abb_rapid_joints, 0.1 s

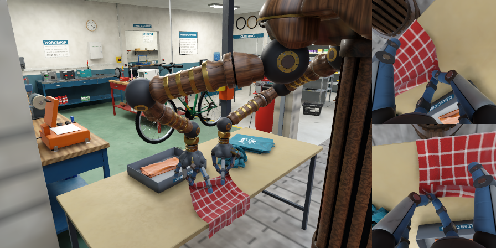R joints 34 68 -118 99 61 -67 36, 572 -84 104, 1 0 -100, 77 64 1, 0, tips 0 -9 178, 116 0 177, -2 9 179, -116 0 177. L joints 38 80 -126 105 68 -58 -8, 571 155 133, 0 0 -100, -9 100 0, 0, tips 0 5 178, 116 0 177, -11 -4 181, -115 0 177. Torso joints 571. Base. Camera -267 910 789, 72 -62 -29, -66 -75 -3
T_ROB_R: MoveAbsJ [34.2,68.1,-118.5,98.9,61.2,-67.3,36.3], vmax, fine, tool0;
T_ROB_R: g_MoveTo 0.0;
T_ROB_R: Set_thumb [0.0,-8.8,178.1];
T_ROB_R: Set_index [116.1,0.0,176.9];
T_ROB_R: Set_middle [-1.5,8.6,178.7];
T_ROB_R: Set_ring [-116.0,0.0,176.7];
T_ROB_L: MoveAbsJ [37.7,79.9,-126.3,104.7,67.6,-58.5,-7.8], vmax, fine, tool0;
T_ROB_L: g_MoveTo 0.0;
T_ROB_L: Set_thumb [0.0,5.4,177.9];
T_ROB_L: Set_index [115.6,0.1,177.3];
T_ROB_L: Set_middle [-10.6,-4.4,180.9];
T_ROB_L: Set_ring [-115.0,0.0,176.7];
Set_torso [571.4];
Set_base [0.0,0.0,0.0];

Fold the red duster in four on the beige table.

T_ROB_R: MoveAbsJ [35.0,68.2,-119.0,101.6,60.1,-68.3,38.3], vmax, fine, tool0;
T_ROB_R: Set_thumb [0.0,19.4,156.6];
T_ROB_R: Set_index [116.2,0.0,177.1];
T_ROB_R: Set_middle [-0.2,-32.5,143.7];
T_ROB_R: Set_ring [-115.6,0.0,176.8];
T_ROB_L: MoveAbsJ [38.5,80.2,-126.7,107.1,66.4,-59.2,-6.2], vmax, fine, tool0;
T_ROB_L: Set_thumb [0.0,-22.8,156.4];
T_ROB_L: Set_index [115.5,0.1,177.3];
T_ROB_L: Set_middle [-0.1,42.4,142.8];
Set_base [-0.1,0.0,0.0];
